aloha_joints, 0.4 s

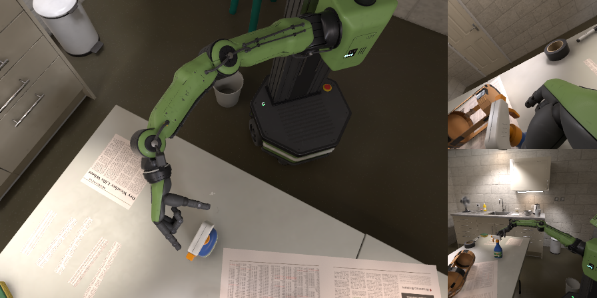R joints -31 115 38 54 -160, 540 -655 934, 64 63 -44, 57 -77 -28, 72, tips 15 -12 123, 15 106 124, 6 44 75, -10 40 66. Torso joints 380. Camera 654 -601 1681, -35 9 -93, 28 96 -1
[-0.536, 2.000, 0.666, 0.947, -2.786, 0.75, 0.015, -0.012, 0.123, 0.015, 0.106, 0.124, 0.006, 0.044, 0.075, -0.010, 0.040, 0.066, 0.380]

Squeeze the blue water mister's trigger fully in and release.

[-0.587, 2.060, 0.733, 0.832, -2.769, 0.75, 0.015, -0.012, 0.123, 0.016, 0.106, 0.124, 0.006, 0.043, 0.075, -0.010, 0.040, 0.067, 0.380]
